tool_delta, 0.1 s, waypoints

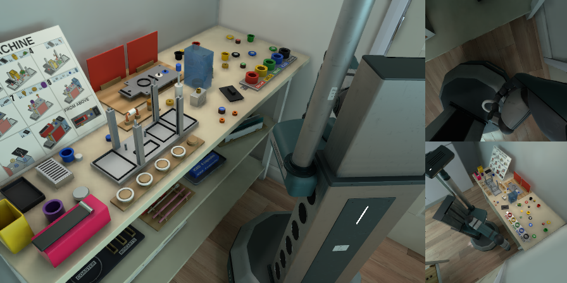R 465 1014 981, -16 24 -96, 4 97 24, 0, tips 18 38 106, 20 52 108, 6 45 63. Base. Camera 1471, 4 66 75, 100 -7 0

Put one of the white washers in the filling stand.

R500479495500500500501t501502498i501496498m500500500 B500500500
